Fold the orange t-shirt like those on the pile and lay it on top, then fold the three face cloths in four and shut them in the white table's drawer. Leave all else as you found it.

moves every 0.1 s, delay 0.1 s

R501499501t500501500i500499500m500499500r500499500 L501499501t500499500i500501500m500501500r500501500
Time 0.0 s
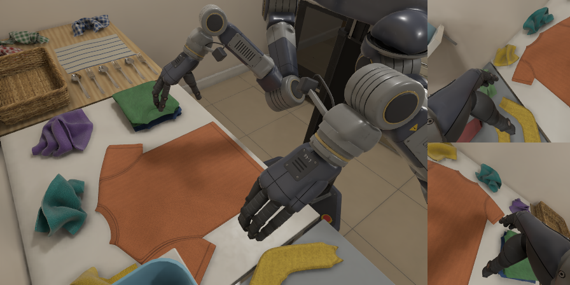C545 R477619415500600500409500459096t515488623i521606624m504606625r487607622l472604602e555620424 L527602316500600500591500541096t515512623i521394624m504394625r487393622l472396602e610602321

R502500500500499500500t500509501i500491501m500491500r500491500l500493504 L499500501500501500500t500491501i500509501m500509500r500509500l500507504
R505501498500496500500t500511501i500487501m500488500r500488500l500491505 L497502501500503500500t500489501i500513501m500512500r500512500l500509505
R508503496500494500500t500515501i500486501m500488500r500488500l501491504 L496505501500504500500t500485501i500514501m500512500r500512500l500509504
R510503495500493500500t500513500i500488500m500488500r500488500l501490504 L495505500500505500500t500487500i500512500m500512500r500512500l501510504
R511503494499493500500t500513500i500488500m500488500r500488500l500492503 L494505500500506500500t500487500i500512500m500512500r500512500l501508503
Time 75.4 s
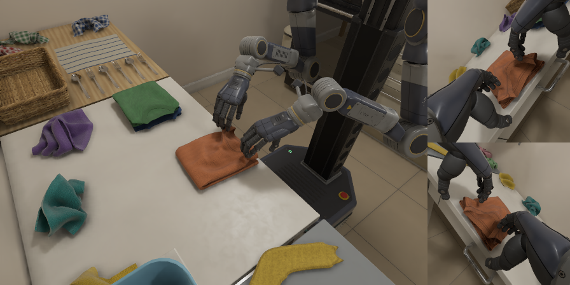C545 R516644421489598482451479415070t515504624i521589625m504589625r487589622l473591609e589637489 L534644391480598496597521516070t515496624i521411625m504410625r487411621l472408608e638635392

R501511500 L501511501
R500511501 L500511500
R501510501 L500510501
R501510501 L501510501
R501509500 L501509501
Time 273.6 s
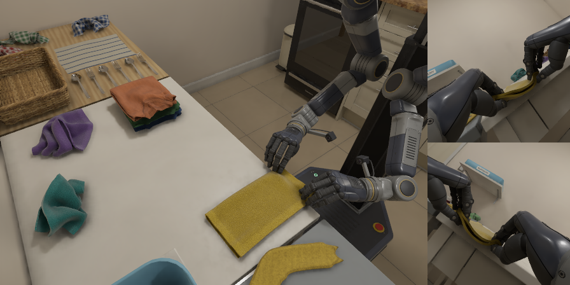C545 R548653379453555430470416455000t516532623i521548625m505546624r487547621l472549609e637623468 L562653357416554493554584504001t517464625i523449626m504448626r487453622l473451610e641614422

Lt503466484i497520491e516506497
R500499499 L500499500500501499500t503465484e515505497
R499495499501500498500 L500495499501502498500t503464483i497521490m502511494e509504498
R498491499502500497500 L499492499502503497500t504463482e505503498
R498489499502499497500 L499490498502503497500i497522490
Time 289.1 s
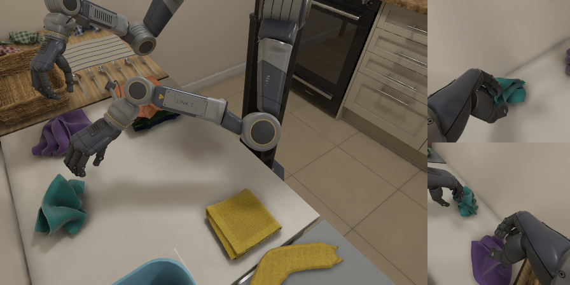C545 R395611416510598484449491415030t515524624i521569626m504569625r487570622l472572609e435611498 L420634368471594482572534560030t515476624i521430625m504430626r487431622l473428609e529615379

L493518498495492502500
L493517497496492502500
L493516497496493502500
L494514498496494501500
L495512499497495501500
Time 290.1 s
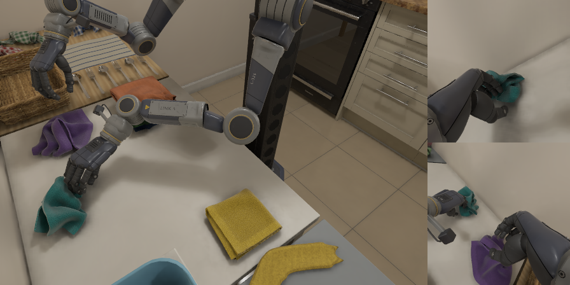C545 R395611416510598484449491415030t515524624i521569626m504569625r487570622l472572609e435611498 L413649364472589464555546570030t515476624i521430625m504431626r487431622l473428609e520617386

L501499501
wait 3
L501498499498501501500t500506500i500494500m500494500r500494500l500494500
L502497498496502503500t500510500i500490500m500490500r500490500l500492500
L502497498495502505500l500492500
L502498499494502505500l500495500e506501498
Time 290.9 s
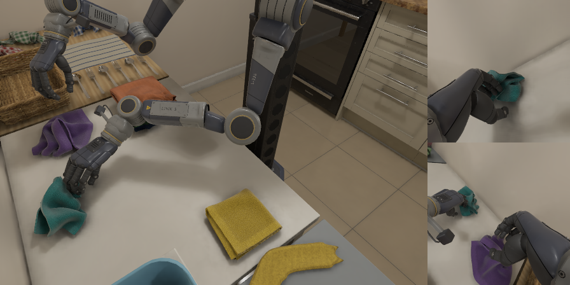C545 R395611416511598484449491415030t515524624i521569626m504569625r487570622l472572609e435611498 L413649364470587462555549568040t515480624i521426625m504426626r487426622l473423609e522618386

L501499499494503504500
L500499498495503504500
L499500498496503504500
L499500498496503503500
L498501498497503503500
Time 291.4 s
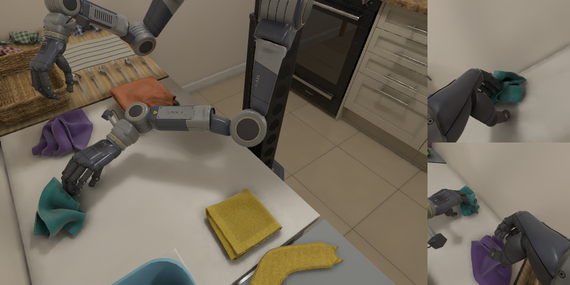C545 R395611416511598484449491415030t515524624i521569626m504569625r487570622l472572609e435611498 L413648363461580456553559560050t515485624i521421625m504421626r487421622l473418609e525619386

L498501498497502503500
L497500498498501502500
L495500498499501501500
L493500497
L493500498
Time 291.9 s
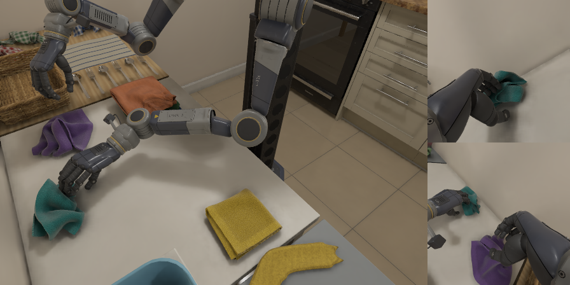C545 R395611416510598484449491415030t515524624i521569626m504569625r487570622l472572609e435611498 L410648361456577454553564555049t515485624i521421625m504421626r487421622l473418609e525618386

L492500499t501502500
L492500498
L493499498
L494499499t501503501
L496499500
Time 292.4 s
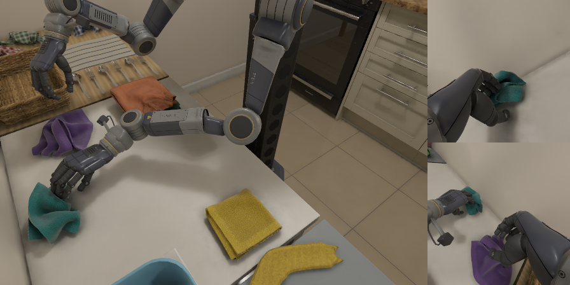C545 R395611416510598484449491415030t515524624i521569626m504569625r487570622l472572609e435611498 L406648360456577454553564556049t515485624i521421625m504421626r487421622l473418609e521616385

L498498501500499500500
L499497501500498500500
L500495501t500502500
L501493501500498501500t500500499
L501492501
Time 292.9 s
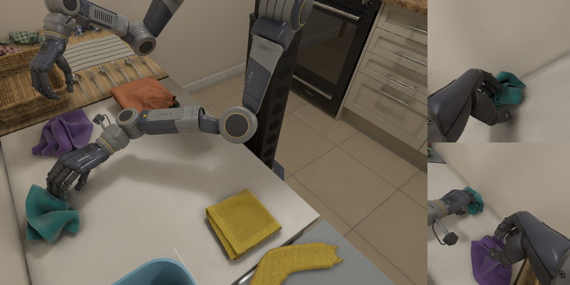C545 R395611416511598484449491415030t515524624i521569626m504569625r487570622l472572609e435611498 L404647360457577453552564556052t516487625i521421625m504421626r487421622l473418609e518616385

Lt500499500
hold
L501499500
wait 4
L501499500
hold
hold
L500500500t499495500i500505500m500505500r500505500l500506500
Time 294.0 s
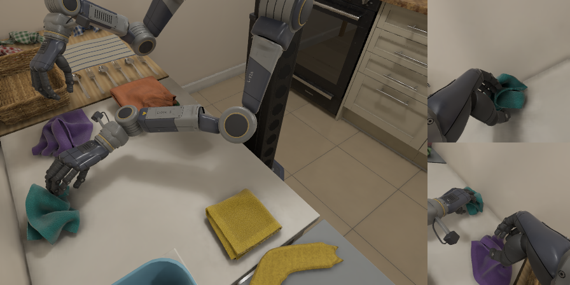C545 R395611416511598484449491415030t515524624i521569626m504569625r487570622l472572609e435611498 L404645360457577452551564557051t516486625i521421625m504421626r487421622l473418609e518615385

L500500499500500499500
L500500499t500495500i500505500m500506500r500505500
L499500500t500495500i500505500m500506500r500505500l500505500
L499500500501500500500t500495500i500505500m500506500r500505500l500505500
L500500499t500495500i500505500m500506500r500505500l500505500
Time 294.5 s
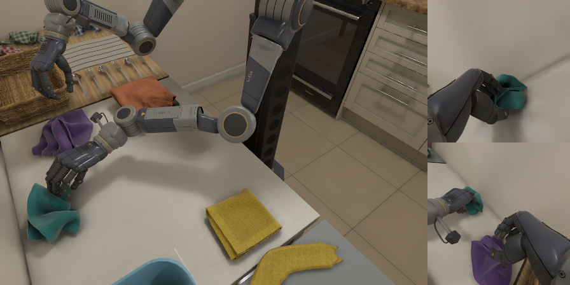C545 R395611416510598484449491415030t515524624i521569626m504569625r487570622l472572609e435611498 L404646360458577453552564557037t515480625i521427625m504428626r487427622l473426609e517615385

L500500499t500495500i500505500m500506500r500505500l500505500
L500500500501500499500t500494500i500505500m500506500r500505500l500505500
L500501500t500494500i500505500m500506500r500505500l500505500
L499501499t500494500i500505500m500506500r500505500l500505500
Lt500494500i500505500m500506500r500505500l500505500
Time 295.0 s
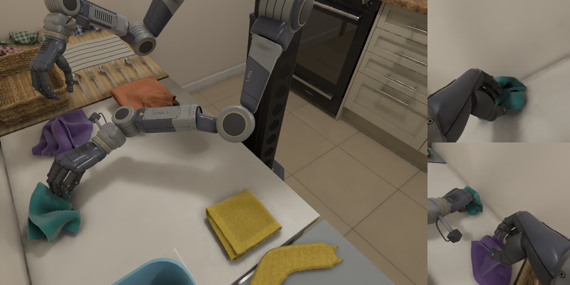C545 R395611416510598484449491415030t515524624i521569626m504569625r487570622l472572609e435611498 L403646359458578454552562558021t515472625i521435625m504437626r487435622l473434609e516615385

L500500500t500494500i500505500m500506500r500505500l500505500
L500500500501500500500t500494500i500505500m500506500r500505500l500505500
L501499500t500494500i500506500m500506500r500505500l500505500
Lt500494500i500506500m500506500r500506500l500505500
Lt500494499i500506499m500506499r500506500l500505500
